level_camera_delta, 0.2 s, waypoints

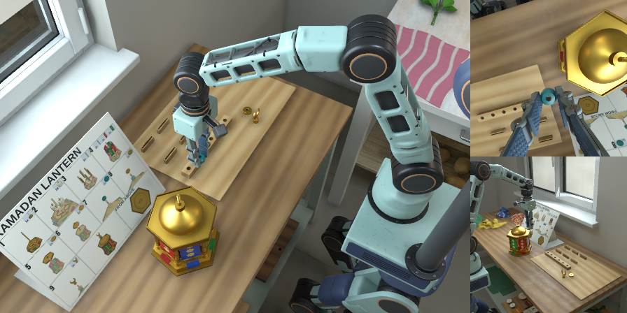R -81 996 726, 0 100 0, -51 0 -86, 26. Base. Camera 1242, 1 81 59, 100 -1 0

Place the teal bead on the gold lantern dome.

R480466461500500500474 B500500500
